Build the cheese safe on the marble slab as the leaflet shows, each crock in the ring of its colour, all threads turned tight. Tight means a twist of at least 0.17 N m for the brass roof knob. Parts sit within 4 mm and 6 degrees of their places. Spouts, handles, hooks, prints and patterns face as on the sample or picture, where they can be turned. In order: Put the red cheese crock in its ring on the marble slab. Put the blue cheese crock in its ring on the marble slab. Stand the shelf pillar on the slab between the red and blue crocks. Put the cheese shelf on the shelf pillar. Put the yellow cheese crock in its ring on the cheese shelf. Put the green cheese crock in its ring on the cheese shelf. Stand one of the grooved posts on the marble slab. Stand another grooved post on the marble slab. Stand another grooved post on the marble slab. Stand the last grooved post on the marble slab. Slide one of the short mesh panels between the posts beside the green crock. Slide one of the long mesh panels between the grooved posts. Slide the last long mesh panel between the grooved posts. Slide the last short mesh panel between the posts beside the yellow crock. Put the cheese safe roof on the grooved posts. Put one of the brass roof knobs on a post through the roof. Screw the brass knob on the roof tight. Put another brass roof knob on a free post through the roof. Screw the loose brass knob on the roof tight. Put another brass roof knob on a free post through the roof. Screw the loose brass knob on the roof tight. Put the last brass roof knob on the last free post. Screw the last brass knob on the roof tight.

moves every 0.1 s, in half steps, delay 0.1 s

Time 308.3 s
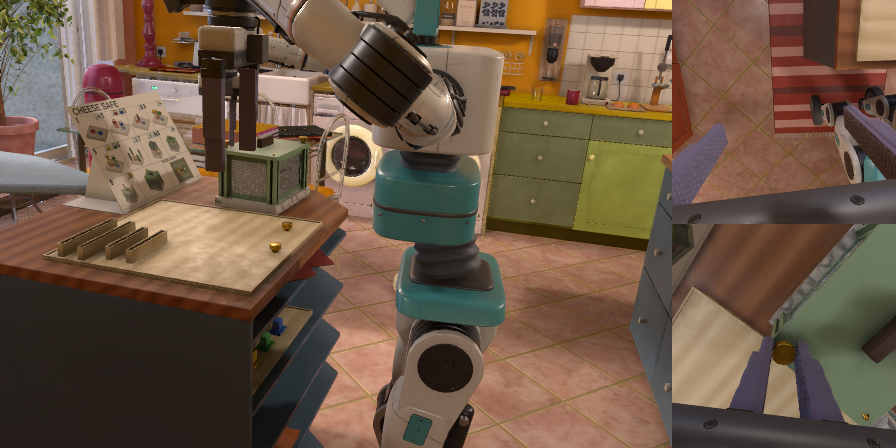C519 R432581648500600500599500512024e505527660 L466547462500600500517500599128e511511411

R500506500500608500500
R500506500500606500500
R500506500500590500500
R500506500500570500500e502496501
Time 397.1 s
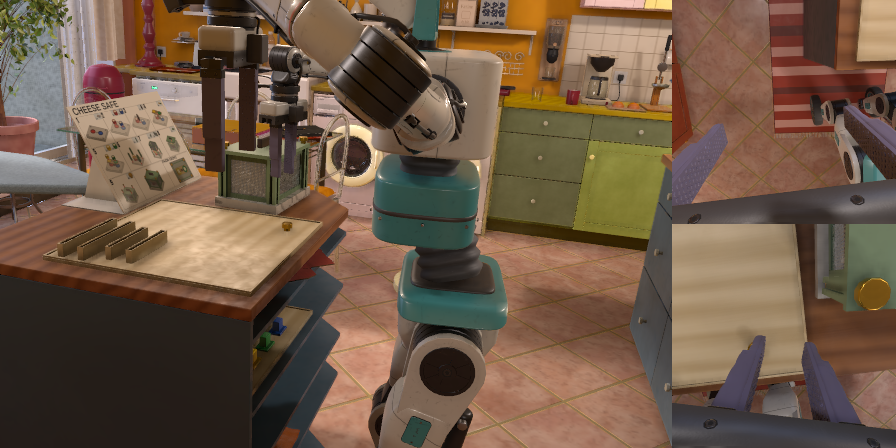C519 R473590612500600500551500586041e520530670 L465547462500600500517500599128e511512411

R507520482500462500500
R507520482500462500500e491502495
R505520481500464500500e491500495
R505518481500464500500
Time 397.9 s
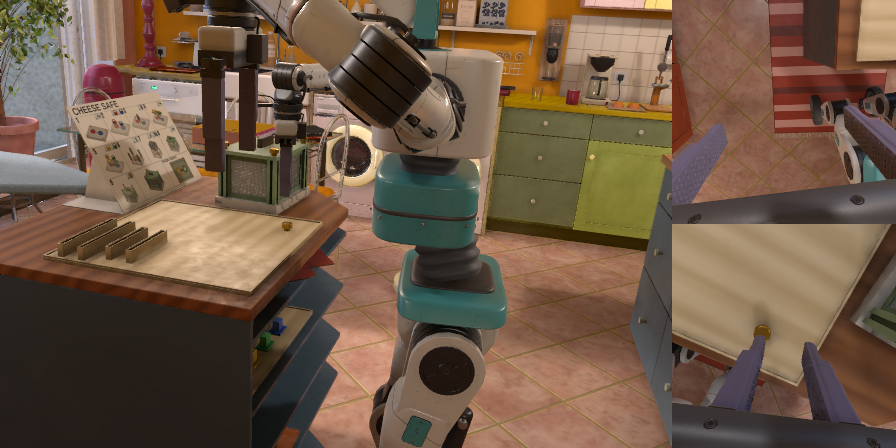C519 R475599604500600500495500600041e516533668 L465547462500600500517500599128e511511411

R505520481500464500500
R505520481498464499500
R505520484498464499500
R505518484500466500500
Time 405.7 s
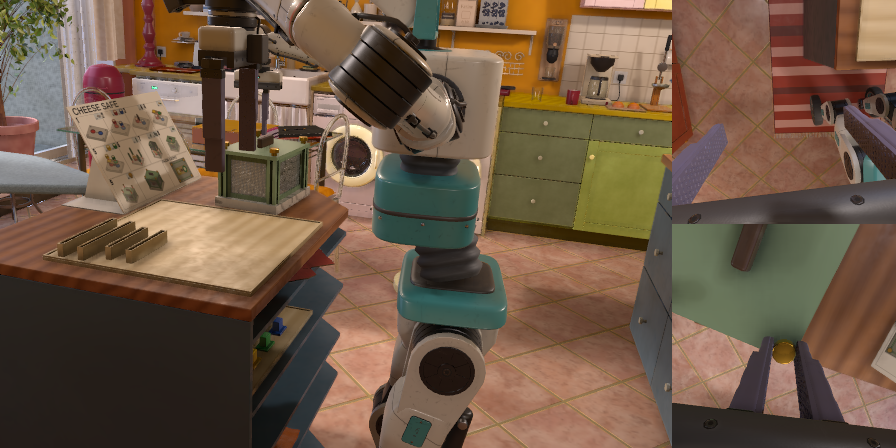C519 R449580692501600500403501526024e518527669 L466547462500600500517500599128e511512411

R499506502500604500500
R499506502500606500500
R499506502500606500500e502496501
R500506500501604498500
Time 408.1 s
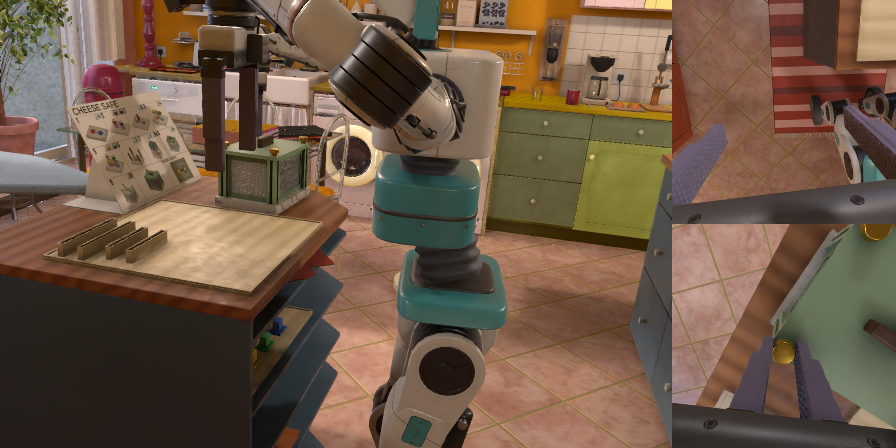C519 R449581692500600500506500400024e519528669 L466547462500600500517500599128e511512411

R501506498500488500510
R500506497500468500508
R500506497500436500500
R498504499500408500500
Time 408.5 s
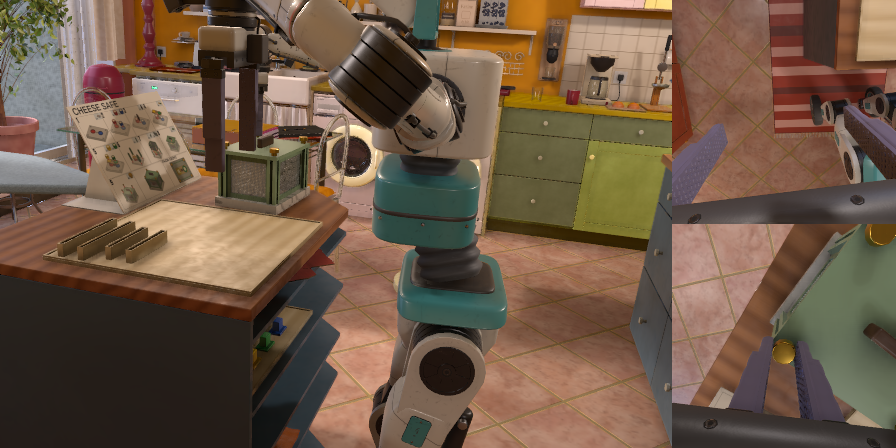C519 R449581691500600500518500402034e519529670 L466547462500600500517500599128e511512411

R500500500500398500500
R500498500500394500500
R500500500500394500500
R500500500500394500500
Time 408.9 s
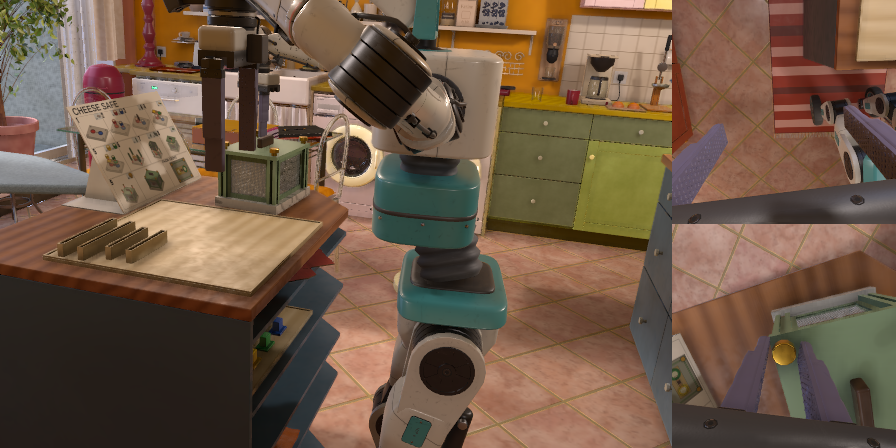C519 R449581691500600500586500449032e519528670 L465547462500600500517500599128e511512411

R500500500500394500500
R500500500500394500500
R500500500500394500500
R500500500502394501500
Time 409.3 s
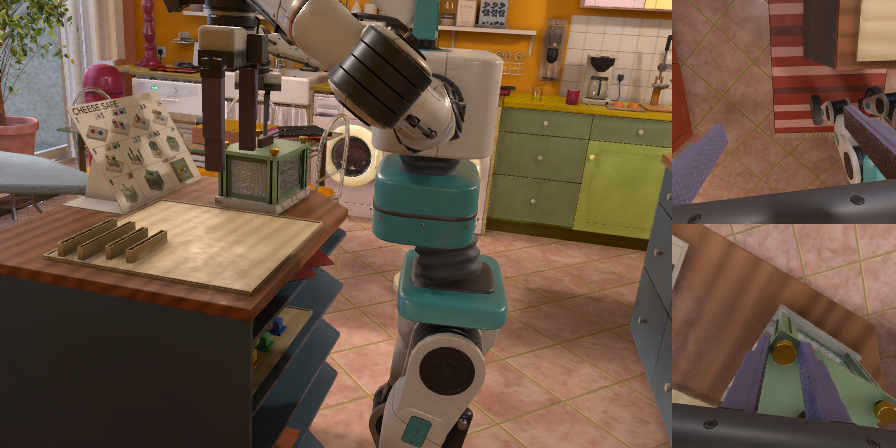C519 R449581691500600500596500527032e519528670 L465547462500600500517500599128e511512411

R500500500502394501500
R500500500500394500500
R498500499500394500500
R498500499500394500500
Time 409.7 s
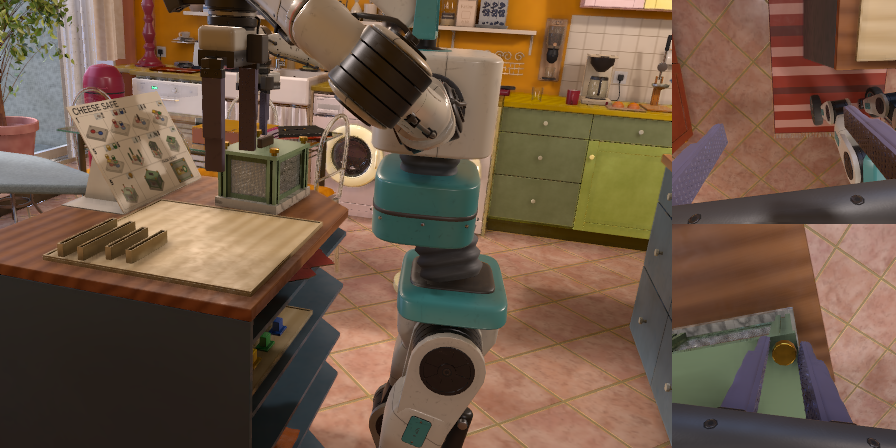C519 R449581691500600500555500583032e519528670 L465547462500600500517500599128e511512411

R500500500500394500500
R500500500500394500500
R500500500500394500500
R500500500500394500500
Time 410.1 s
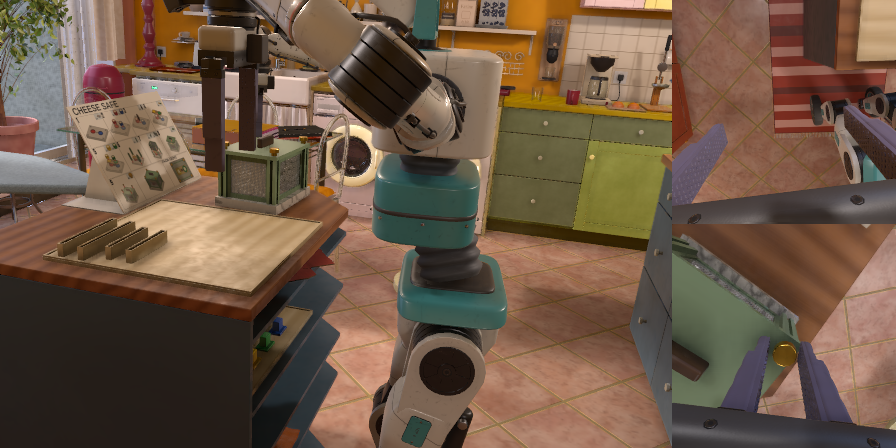C519 R448581691500600500467500594032e519528670 L465547462500600500517500599128e511512411

R500500500500394500500
R500500500500394500500
R500500500500394500500
R502500501500394500500
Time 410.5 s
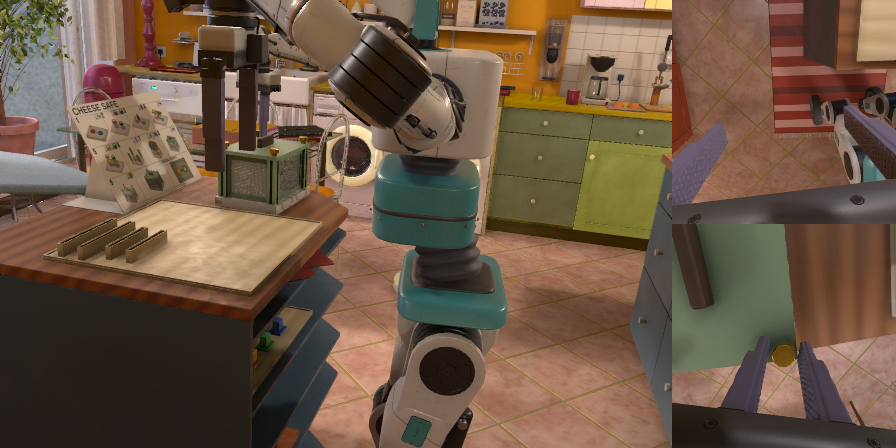C519 R448581691500600500409500541032e519528670 L465547462500600500517500599128e511512411

R502500501500394500500e497492500
R500500500501394498500
R498500499500394500500
R500500500500398500500
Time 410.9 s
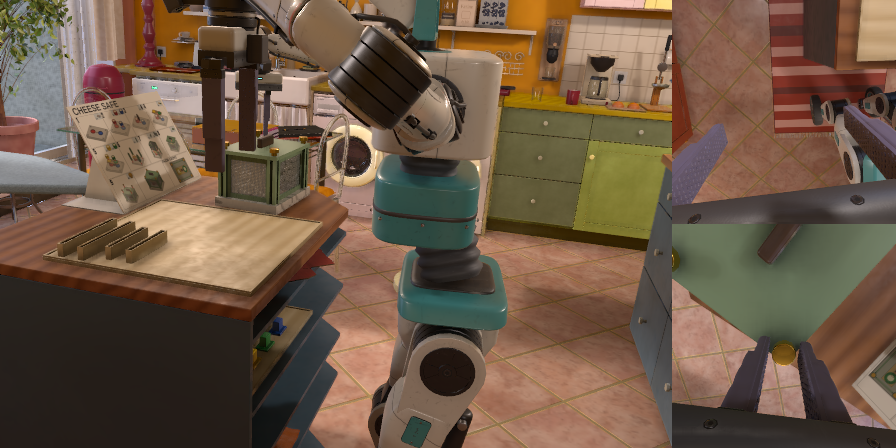C519 R449581691500600500408500462032e519527670 L465547462500600500517500599128e511512411

R502500501500412500500
R500500500500436500496
R500500500500484500500
R500500500500532500500
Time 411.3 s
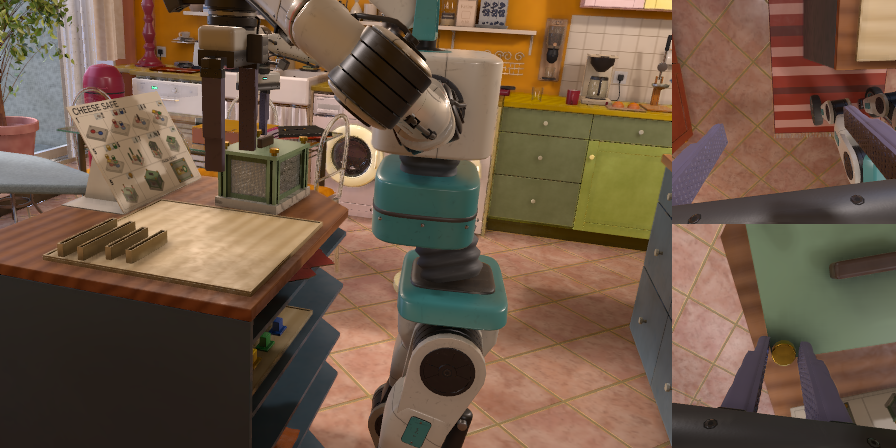C519 R449581691500600500442500418032e519527670 L465547462500600500517500599128e511512411

R500500500500572500500
R500500500500596500496
R500500500500606500500
R500500500500608500496
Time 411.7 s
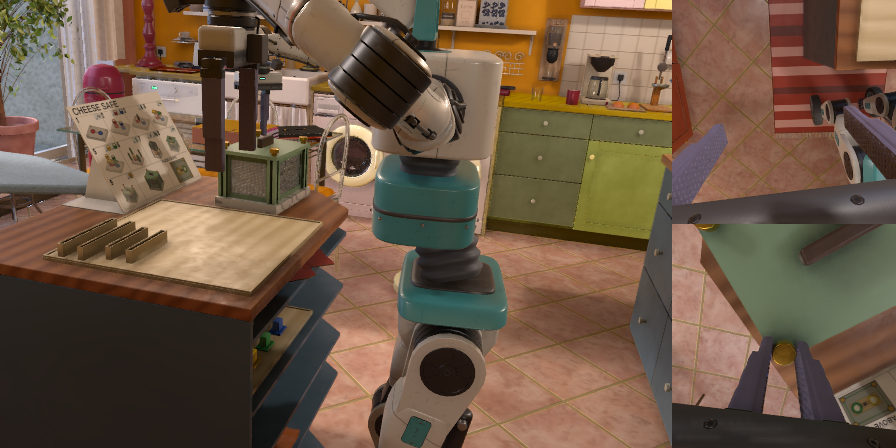C519 R449581691500600500407500464025e519528670 L465547462500600500517500599128e511512411

R500500500500608500500
R500500500500606500496
R500500500500606500500
R500500500500608500500
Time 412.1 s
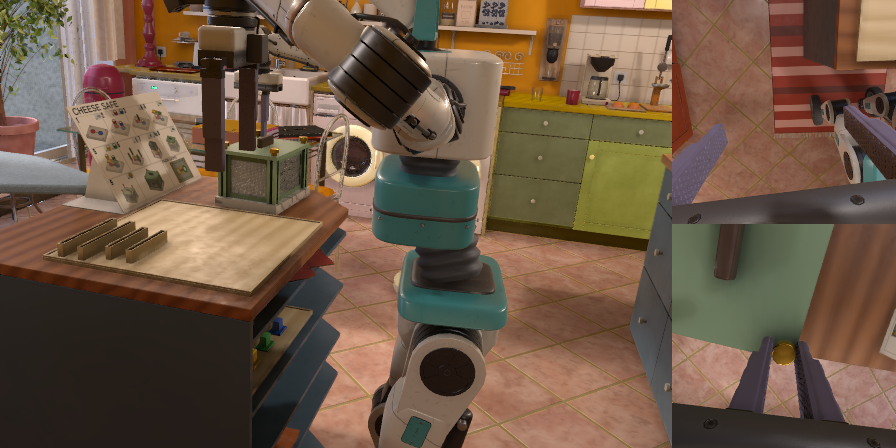C519 R449581691500600500410500544024e519528670 L465547462500600500517500599128e511512411

R500500500500608500500e500492500
R498500499499606502500
R500500500499606502500
R500500500500608500500
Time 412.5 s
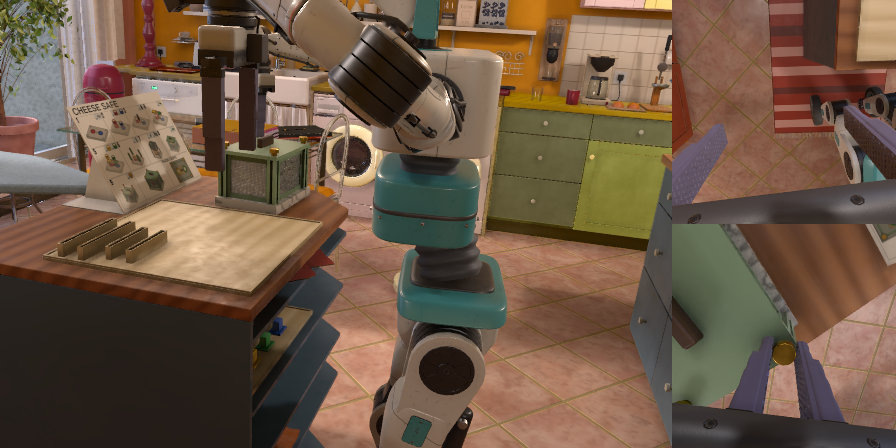C519 R449581691500600500471500596024e520527670 L465547462500600500517500599128e511511411

R500500500498608499500
R500500497499606502500
R500500497499606502500
R500500500497608500500
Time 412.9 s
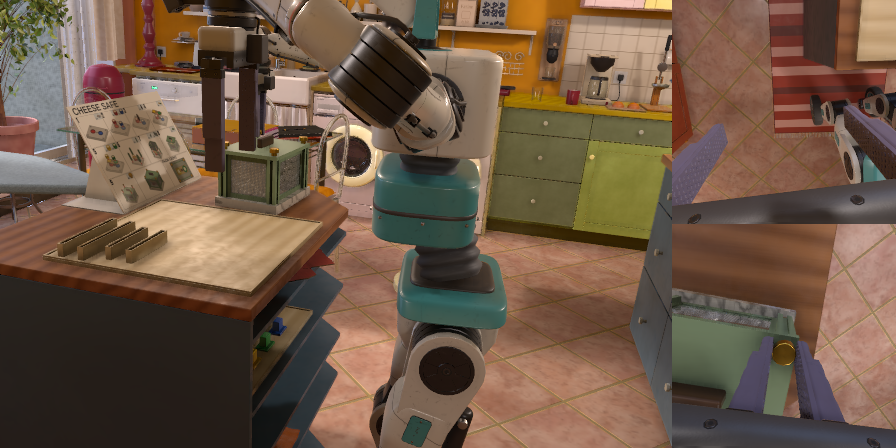C519 R449581691500600501550499587024e520528670 L465547462500600500517500599128e511511411

R498500499497608500500
R498500499500606500500
R498500499500606500500
R498500499499606502500
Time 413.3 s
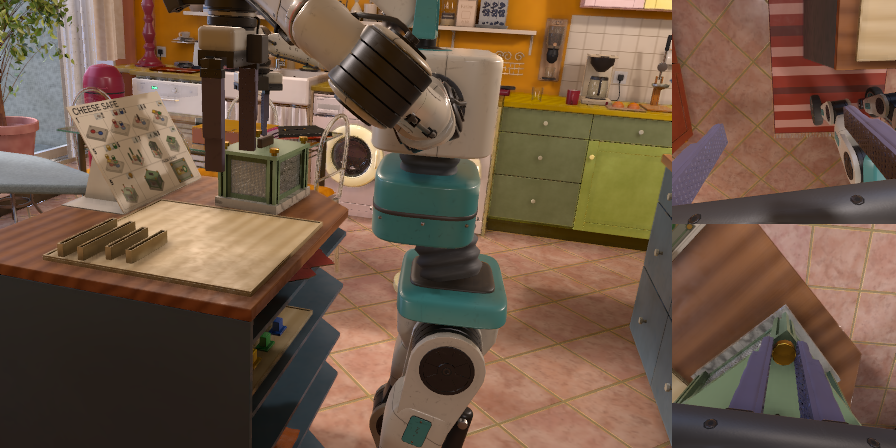C519 R449581691501600500598499522024e519528669 L465547462500600500517500599128e511511411

R500500500500606503500
R500500500502608501500
R499500502500608500500
R499500502500608500500
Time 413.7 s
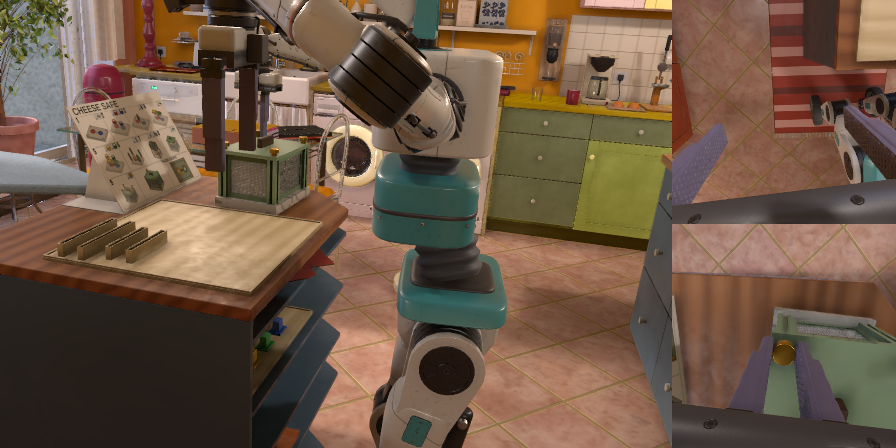C519 R449581691500600500583500444024e518529669 L465547462500600500517500599128e511511411

R500500500500606500500
R500500500502600501510
R500500500502576501507
R500500500500544500500
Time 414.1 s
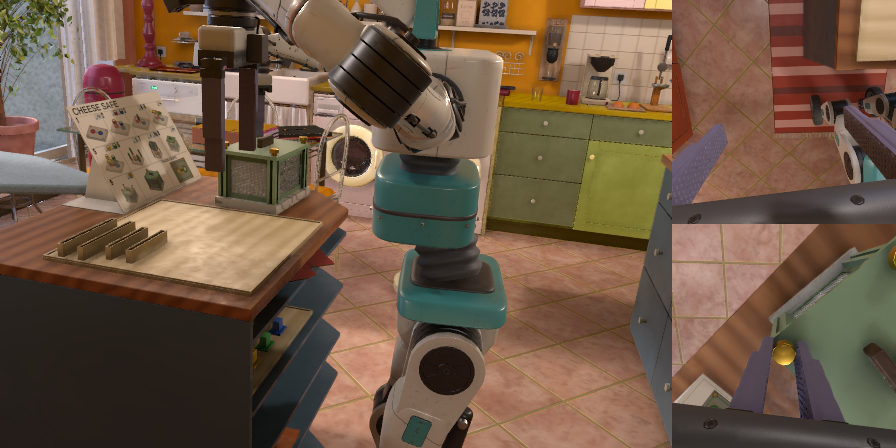C519 R449581691500600500520500402024e519530670 L465547462500600500517500599128e511511411

R500500500500520500500
hold
hold
hold
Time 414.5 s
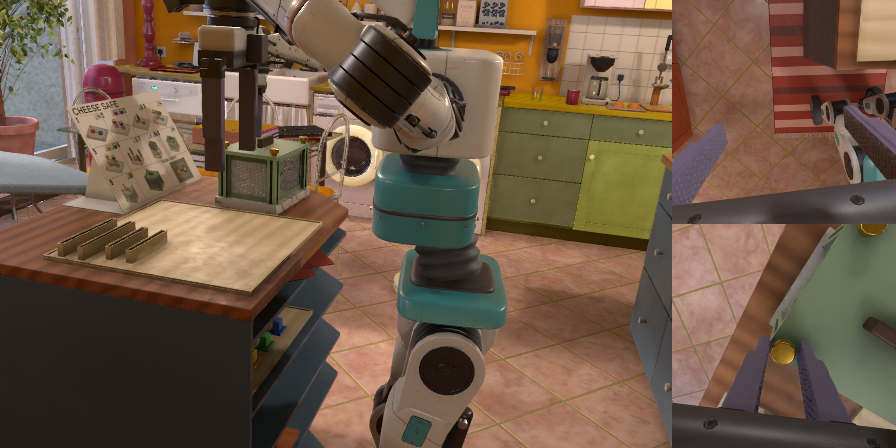C519 R448581691500600500506500400031e519530670 L465547462500600500517500599128e511511411

hold
R502500501500486500500
R502498501500468500500
R500498500500438500500e503492500
R500500500500408500500
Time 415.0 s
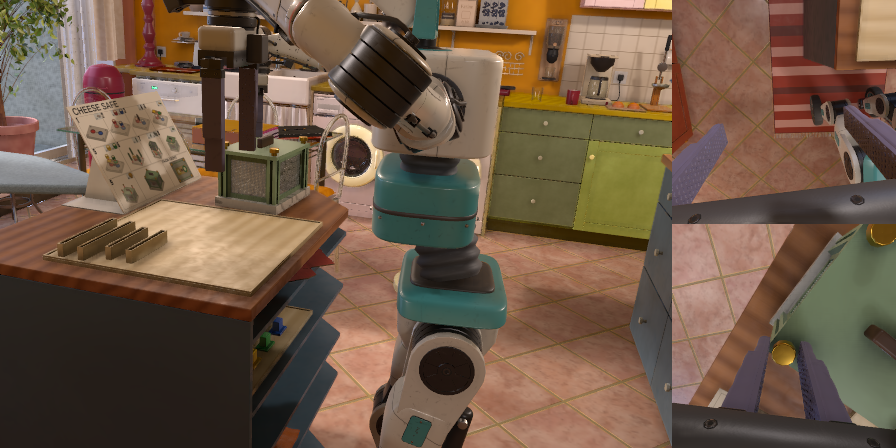C519 R449581691500600500518500402031e519530670 L465547462500600500517500599128e511511411

R500500500500396500500
R500500500500394500500
R500500500500394500500
R500500500500394500500
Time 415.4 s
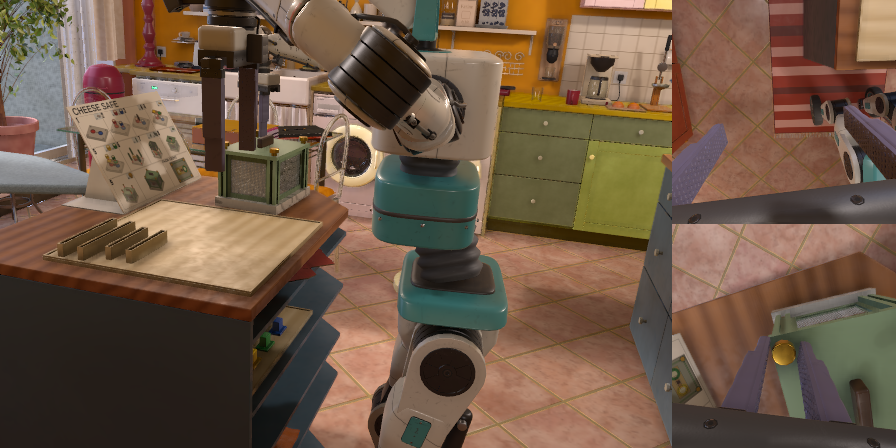C519 R449581691500600500586500449031e519529670 L465546462500600500517500599128e511512412

R500500500500394500500
R498500499500394500500
R498500499500394500500
R500500500500394500500
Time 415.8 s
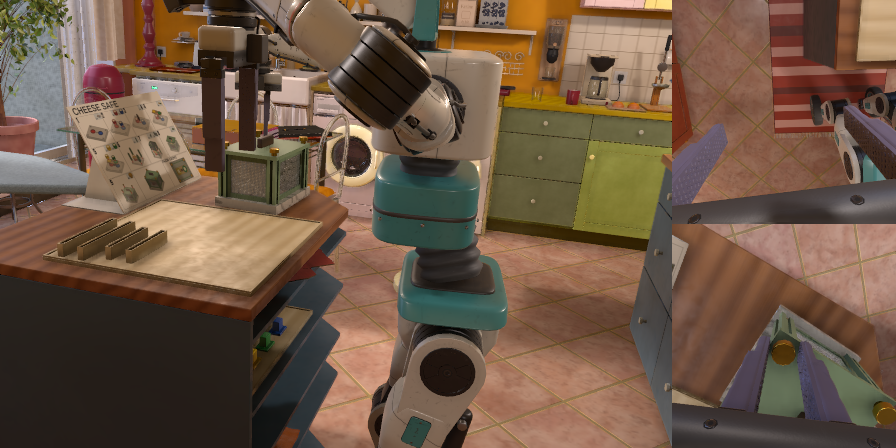C519 R449581691500600500596500527031e519528670 L465547462500600500517500599128e511512412

R500500500500394500500
R500500500500394500500
R500500500500392500500
R500500500500392500500
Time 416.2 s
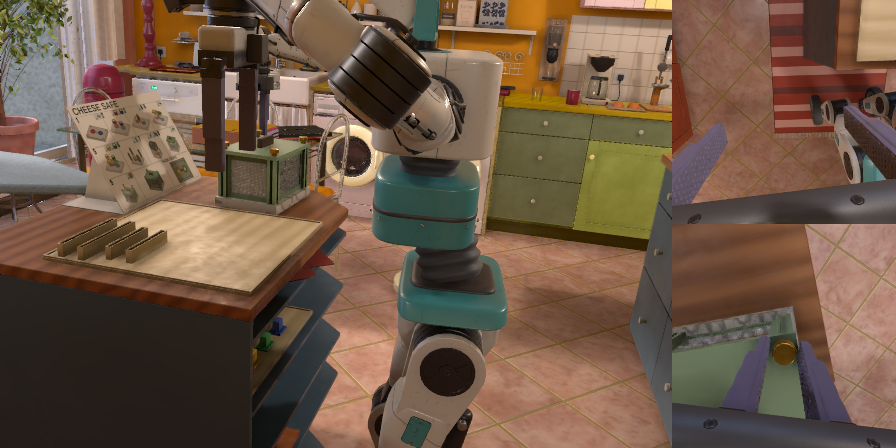C519 R449581691500600500546500589031e519528670 L465547462500600500517500599128e511512412

R500500500500394500500
R500500500500394500500
R500500500500394500500
R500500500500394500500e504492501
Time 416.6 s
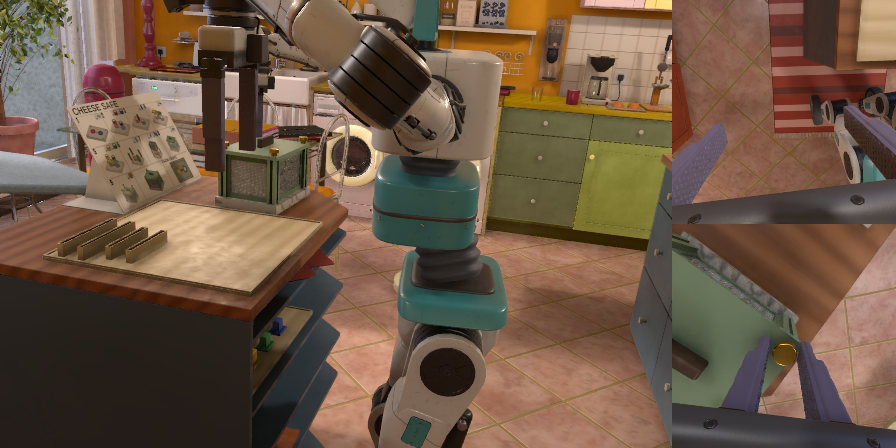C519 R449581691500600500466500594031e519528670 L465547462500600500517500599128e511512412

R500500500500394500500
R500498500500394500500
R500500500500394500500
R500500500500394500500
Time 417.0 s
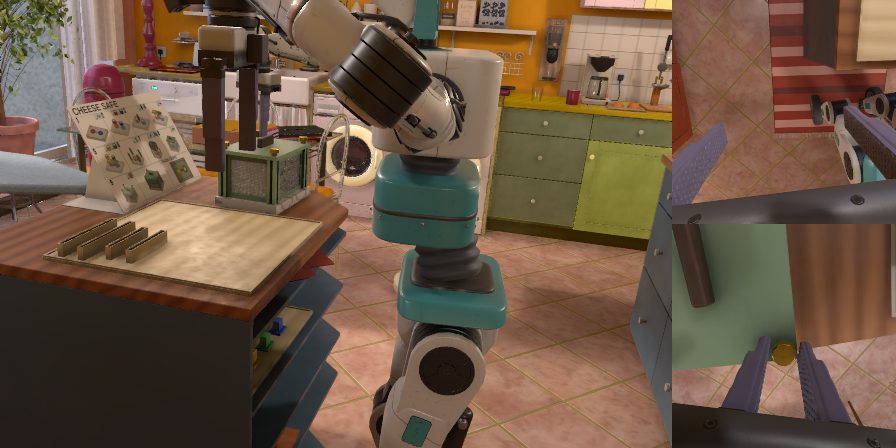C519 R449581691500600500408500540031e520527670 L465547462500600500517500599128e511511411

R500500500500394500500
R500500500501394498500
R500502500501394498500
R500500500500396500500
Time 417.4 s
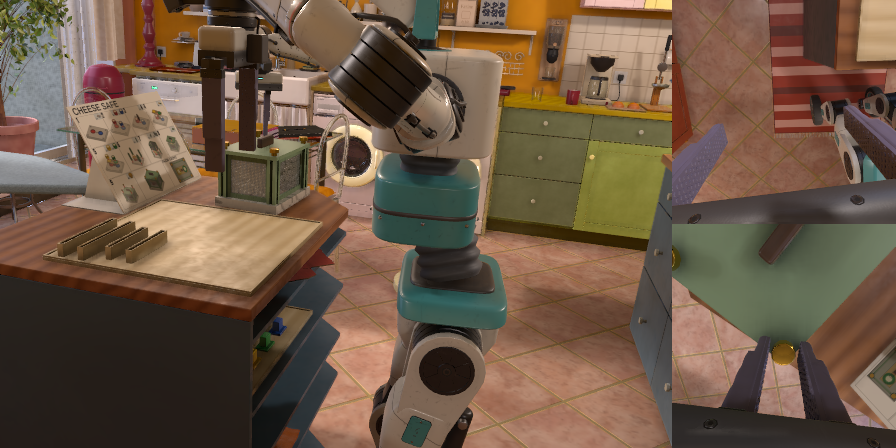C519 R449581691500600500408500460031e520527670 L465547462500600500517500599128e511511411

R502500501500412500500
R502500501500436500496
R500500500500484500500
R500500500500532500500
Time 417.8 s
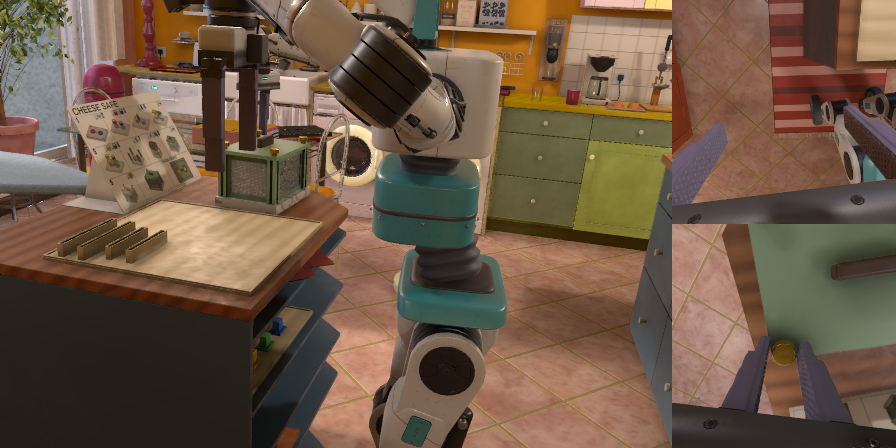C519 R449581691500600500444500417031e520527670 L465547462500600500517500599128e511511411

R500500500500572500500
R500500500500596500496
R500500500498606499500
R500500500498608499496
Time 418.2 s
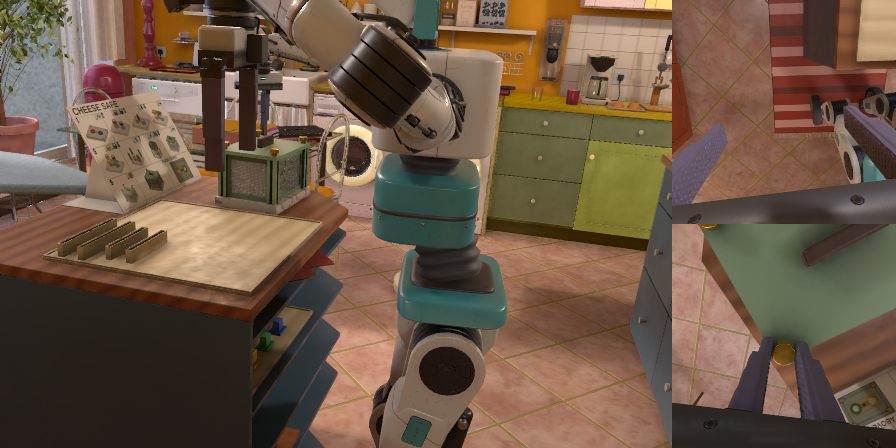C519 R449581691500600500412500453025e520527670 L465547462500600500517500599128e511511411

R500500500500606500500
R500500500500606500496
R500500500500608500500e500496500
R500500500500608500500
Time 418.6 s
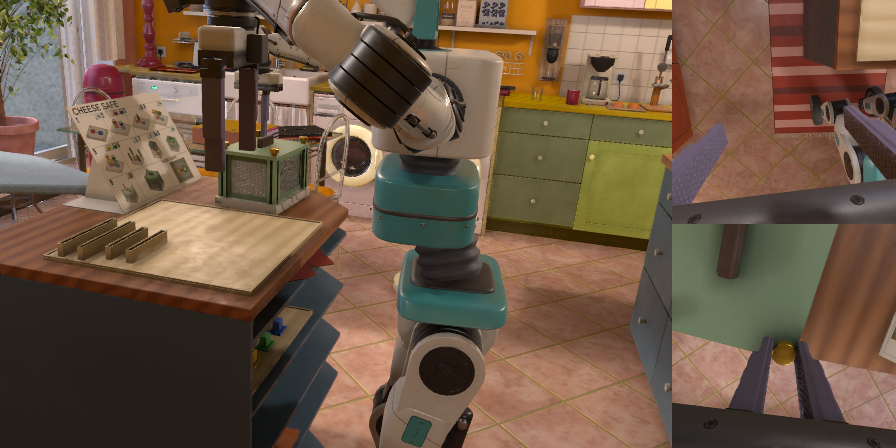C519 R449581691500600500409500542024e519528670 L465547462500600500517500599128e511512411

R500500500500606500500
R500500500500606500500
R500500500500606500500
R500500500500608500500
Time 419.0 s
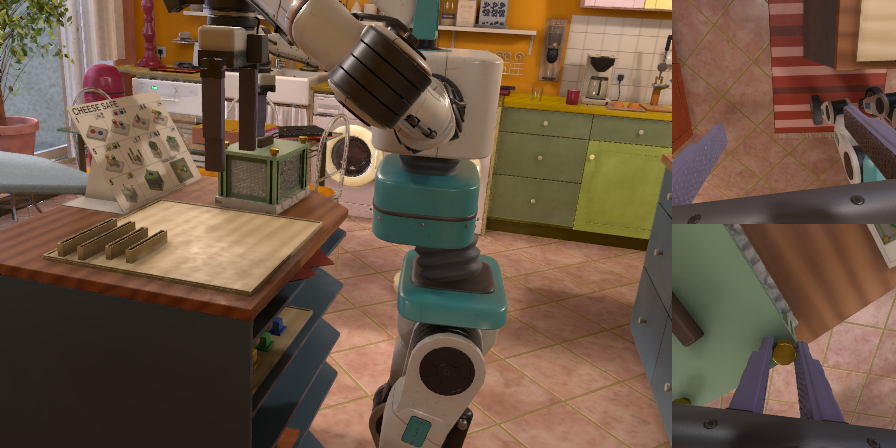C519 R449581691500600500469500595024e519528670 L465547462500600500517500599128e511512411

R500500500500608500500
R501500498500606500500
R500500497500606500500
R500500500500608500500
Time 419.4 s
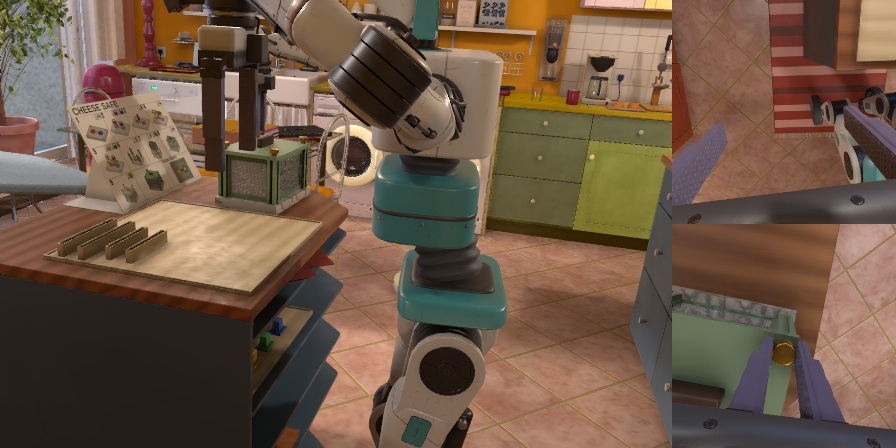C519 R449581691500600500548500588024e519528670 L465547462500600500517500599128e511512411

R500500500500608500500
R500500500500606500500
R500500500500606500500e503494500
R500500500499608502500
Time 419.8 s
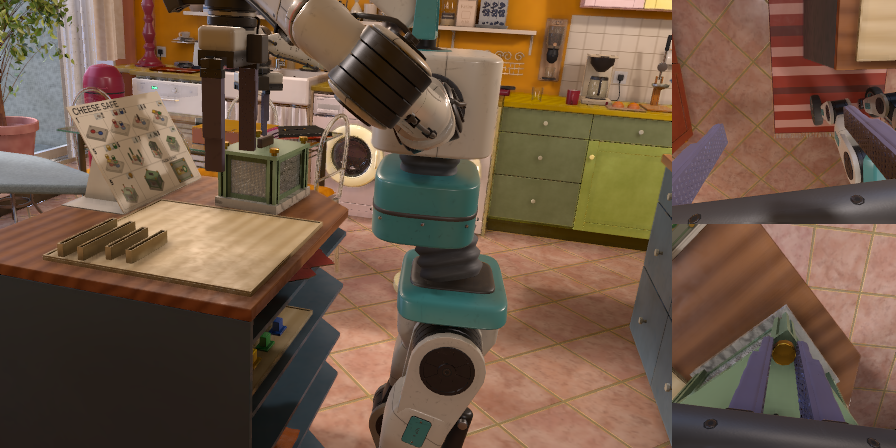C519 R449581691500600500597500524024e519528670 L465547462500600500517500599128e511511411

R500500500499608502500
R498500499500606500500
R498500499500606500500
R500500500500608500500
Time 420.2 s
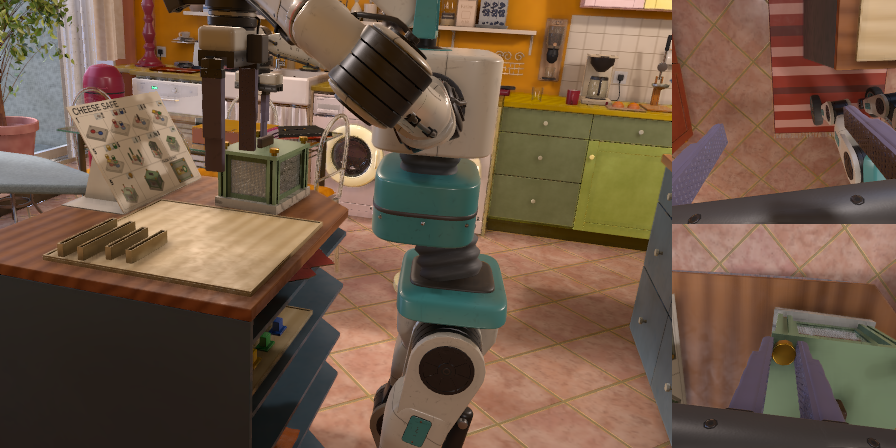C519 R449581691500600500584500445024e519528670 L465547462500600500517500599128e511511411

R500500500500608500500
R500500500500602500510
R500500500500574500507
R500500500500544500500
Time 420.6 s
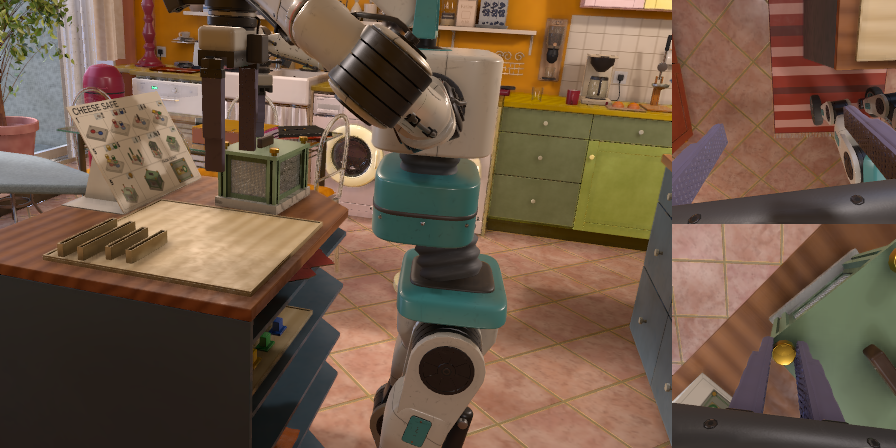C519 R449581691500600500521500402024e519529670 L465547462500600500517500599128e511511411

R500500500500520500500
hold
hold
hold
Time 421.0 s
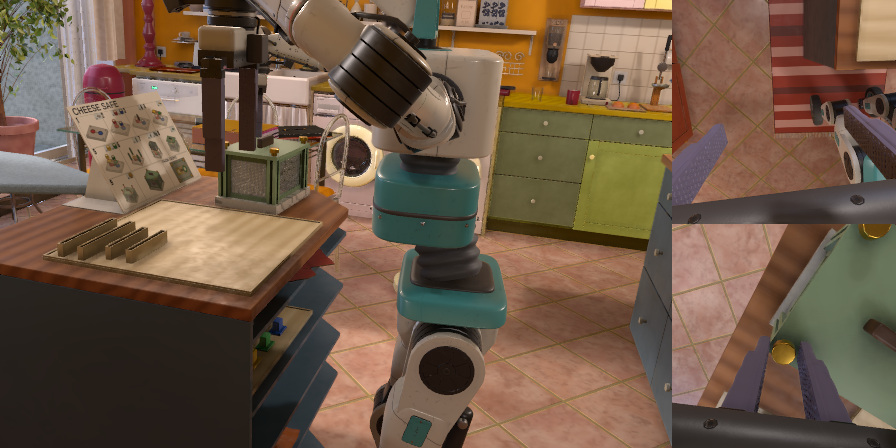C519 R449581691500600500508500400031e519529670 L465547462500600500517500599128e511511411

hold
hold
R500498500500486500500
R502498501500468500500
R503500500500438500500
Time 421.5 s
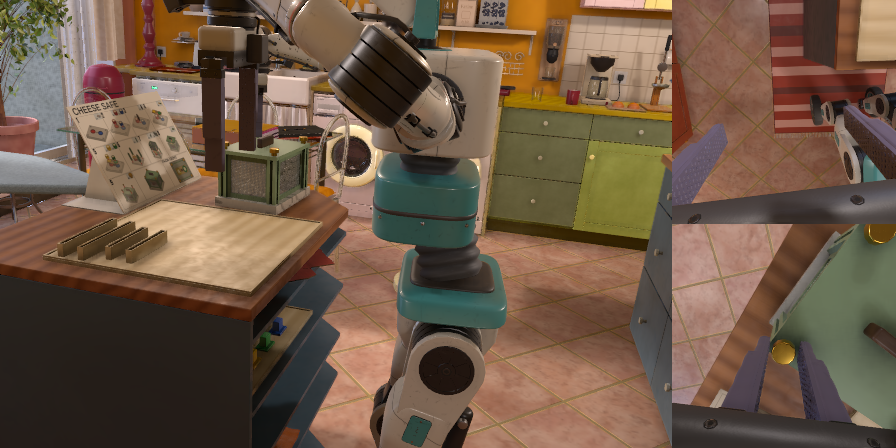C519 R449581691500600500516500401031e519529670 L465547462500600500517500599128e511511411

R500500500500410500500
R500500500500396500500
R498500499500394500500
R500500500500394500500
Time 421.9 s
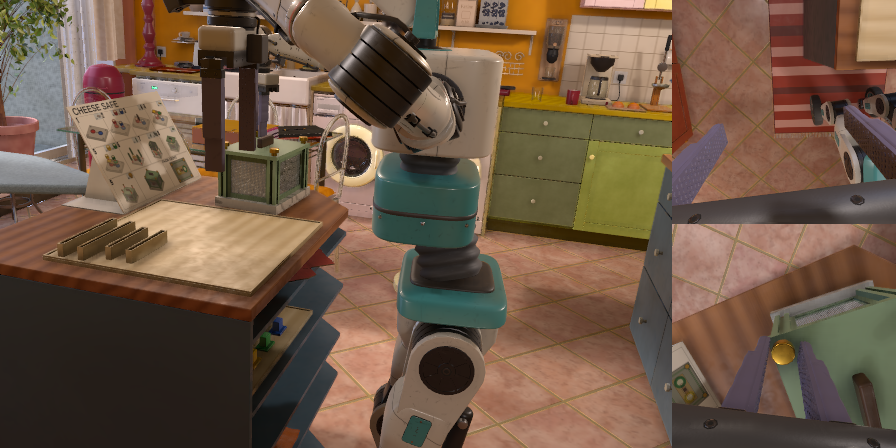C519 R449581691500600500581500442031e519529670 L465547462500600500517500599128e511511411

R500500500500394500500
R500500500500394500500
R500500500500394500500
R500500500500394500500
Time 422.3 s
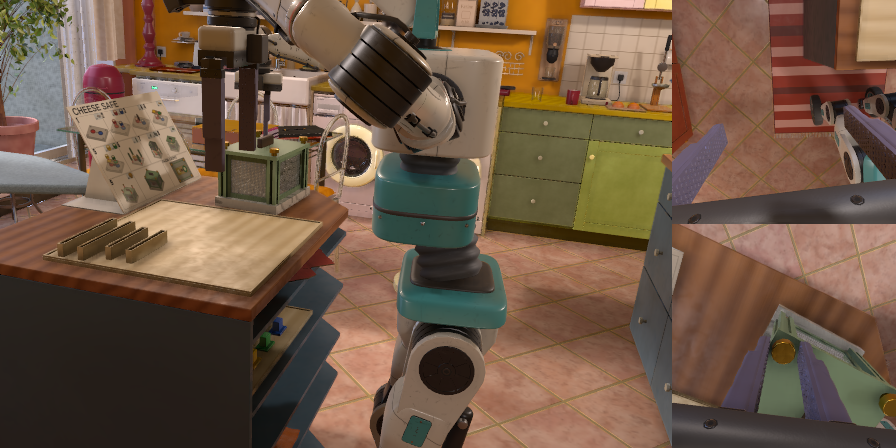C519 R449581691500600500598500519031e519529670 L465547462500600500517500599128e511511411

R500500500500394500500
R499500502500394500500
R499500502500394500500
R500500500500394500500
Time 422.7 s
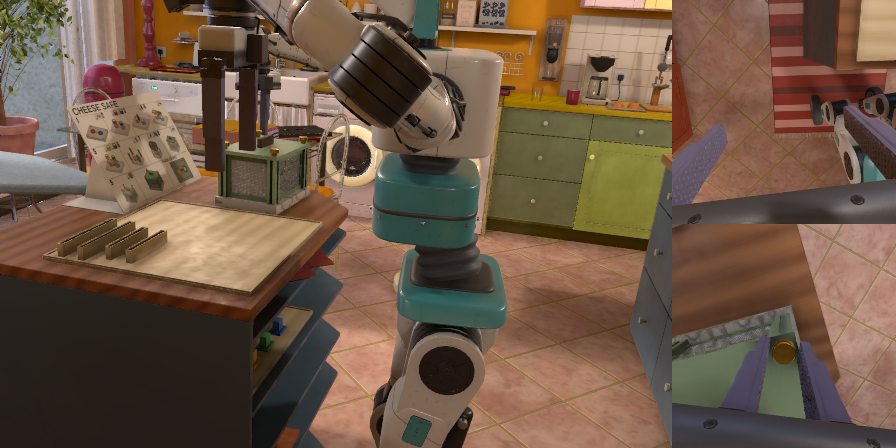C519 R449581691500600500562500579031e519528670 L465547462500600500517500599128e511511411

R500500500500394500500
R500500500500394500500
R500500500500394500500
R500500500500394500500
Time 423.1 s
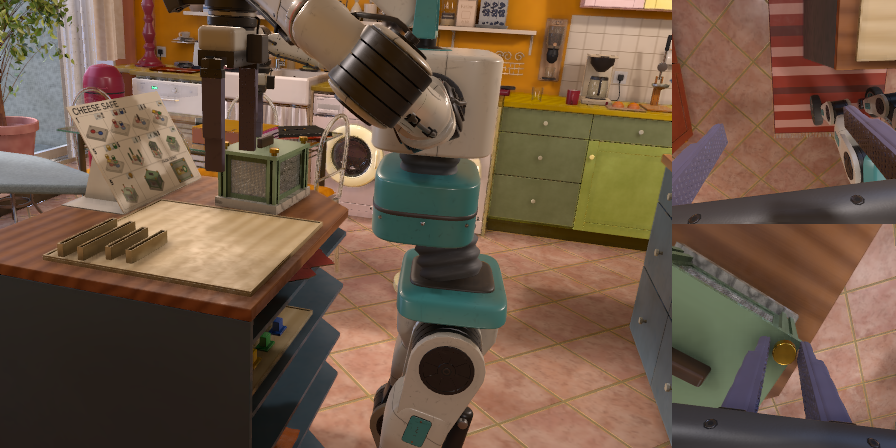C519 R449581691500600500475500597031e519528670 L465547462500600500517500599128e511511411

R500500500500394500500e507492501
R500500500500394500500
R500498500500394500500
R501500498498394499500
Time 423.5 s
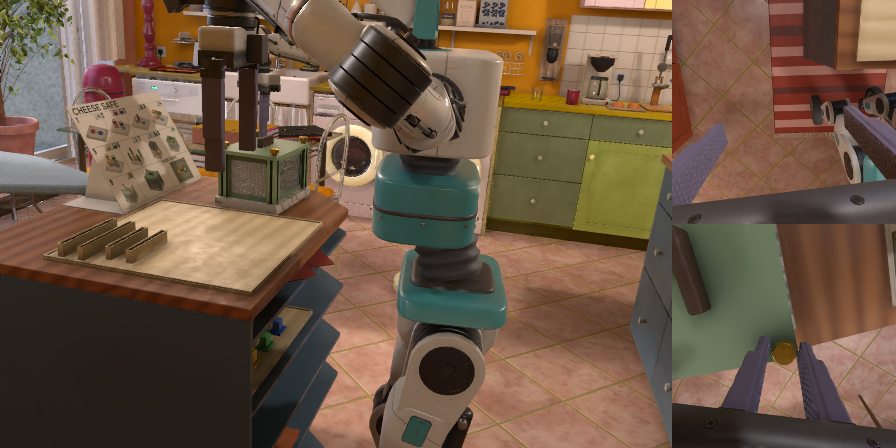C519 R449581691500600500412500548031e520527670 L465547462500600500517500599128e511511411

R500500500498394499500
R500500500500394500500
R500500500500394500500
R500502500500394500500
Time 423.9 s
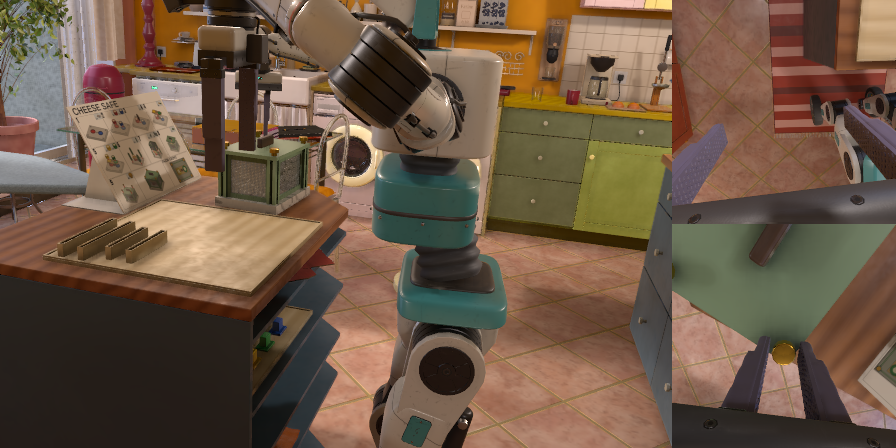C519 R449581691500600500405500469031e520527670 L465547462500600500517500599128e511511411

R500502500500398500500
R500500500500412500500
R500500500500436500496
R500500500500484500500
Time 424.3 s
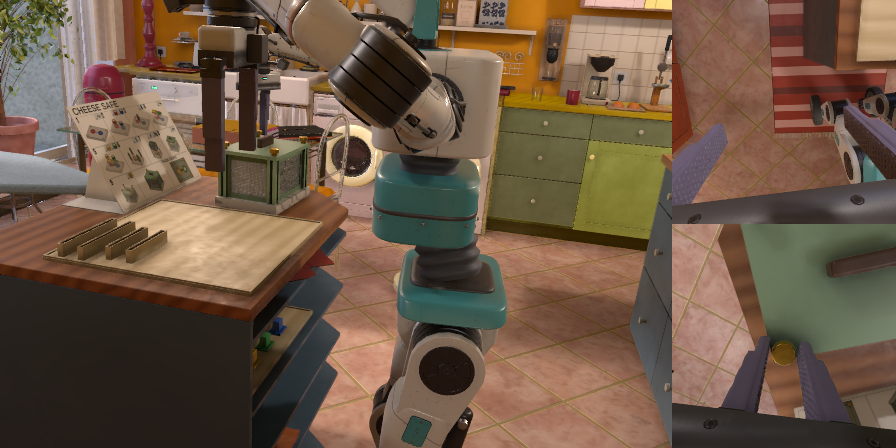C519 R449581691500600500443500418031e520527670 L465547462500600500517500599128e511511411

R500500500500534500500
R500500500500572500500
R500500500500596500496
R500500500500606500500
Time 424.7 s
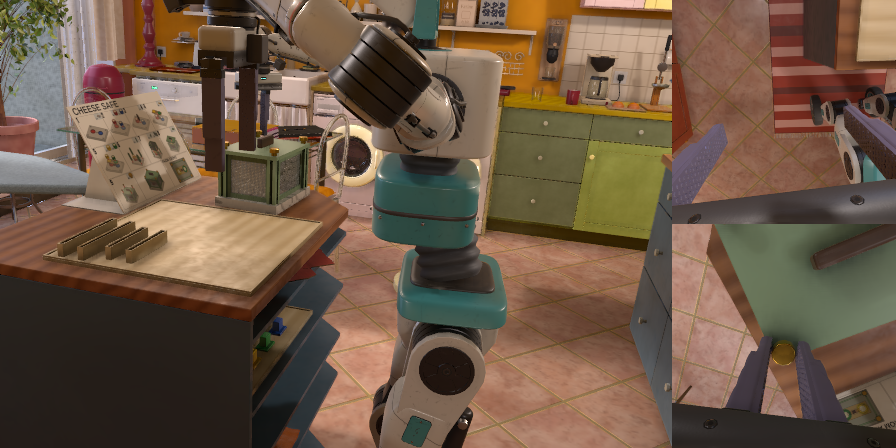C519 R449581691500600500412500453025e520527670 L465547462500600500517500599128e511511411

R500500500500606500496
R502500501500606500500
R502500501500608500496
R500500500500608500500
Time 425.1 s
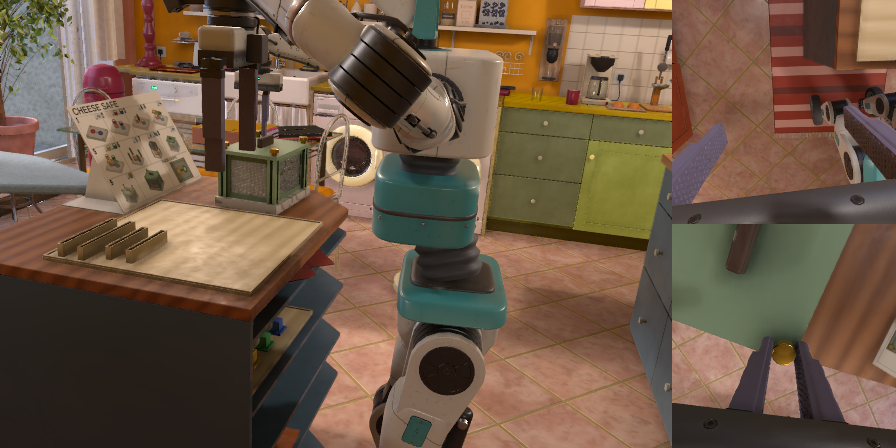C519 R449581691499600500405499532024e520528670 L465547462500600500517500599128e511511411

R501500498498606499500e498494499
R501500498498606499500
R501500498498608499500
R501500498498608499500
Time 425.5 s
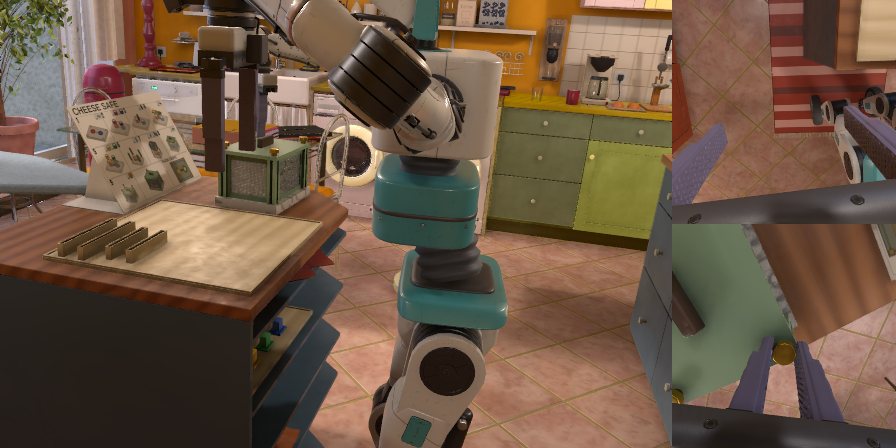C519 R449581691500600500459500591024e520527670 L465547462500600500517500599128e511512411

R501500498500606500500
R501500498500606500500
R500498500497608500500
R500498500497608500500
